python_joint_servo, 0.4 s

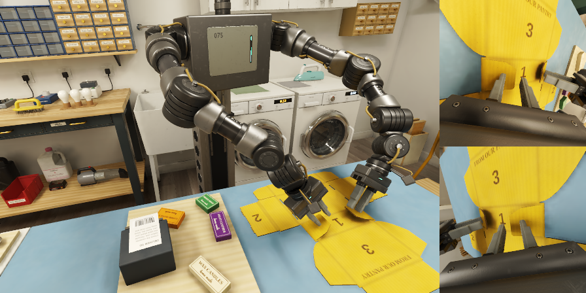R joints 73 10 -112 65 -25 2 -31, 632 8 802, 25 54 -81, 1 -83 -56, 30. L joints 72 20 -106 52 -36 26 -62, 649 135 800, 9 -59 -81, -23 -80 56, 30. Torso joints 783. Base. Camera 963 -462 1304, -81 37 -45, 44 90 -5
right.servo_j([1.283, 0.182, -1.962, 1.126, -0.428, 0.036, -0.533])
right.gripper.move(0.030)
left.servo_j([1.255, 0.356, -1.847, 0.905, -0.627, 0.449, -1.079])
left.gripper.move(0.030)
torso.move(0.783)
base.move(0.000, 0.000, 0.000)

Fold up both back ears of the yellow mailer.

right.servo_j([1.330, 0.161, -1.988, 1.149, -0.488, 0.011, -0.478])
left.servo_j([1.287, 0.373, -1.849, 0.986, -0.661, 0.350, -1.042])
torso.move(0.784)
